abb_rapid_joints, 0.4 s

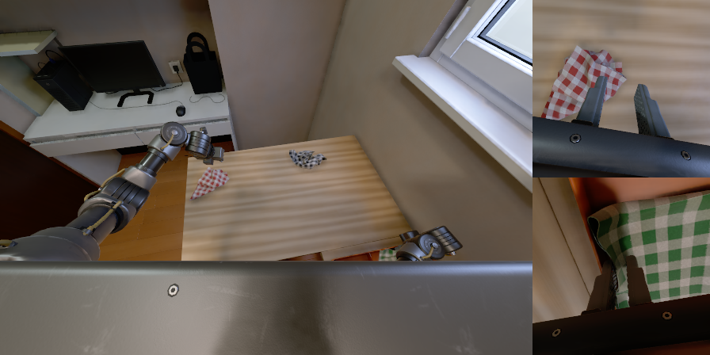R joints 1 3 56 88 14 -91 8, 251 -570 38, 0 0 -100, -98 -19 0, 14. L joints 42 23 -37 79 -72 -58 99, 624 230 194, 40 -2 -91, -6 -100 -1, 33. Torso joints 943. Base. Head 0 58. Camera 119 0 844, 53 0 -85, 0 -100 0
T_ROB_R: MoveAbsJ [1.4,2.7,56.2,87.9,14.0,-91.1,8.5], vmax, fine, tool0;
T_ROB_R: g_MoveTo 13.6;
T_ROB_L: MoveAbsJ [41.6,23.3,-36.9,79.0,-72.5,-58.4,99.4], vmax, fine, tool0;
T_ROB_L: g_MoveTo 33.1;
Set_torso [943.2];
Set_base [0.0,0.0,0.0];
Set_head [0.0,58.1];

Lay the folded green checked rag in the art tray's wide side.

T_ROB_R: MoveAbsJ [1.5,2.8,55.8,87.9,14.1,-91.3,8.8], vmax, fine, tool0;
T_ROB_R: g_MoveTo 6.2;
